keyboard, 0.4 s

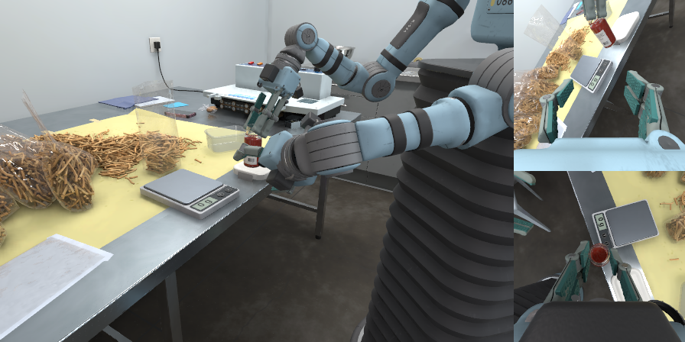R 2 228 763, -44 82 -35, -62 0 78, 32. L 12 257 579, -38 48 79, 82 57 4, 85. Camera 1173, 1 41 91, 100 -2 0

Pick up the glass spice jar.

R> a25 r16 s70 q15 x18 L> a9 f8 w24 i20 q17 l13
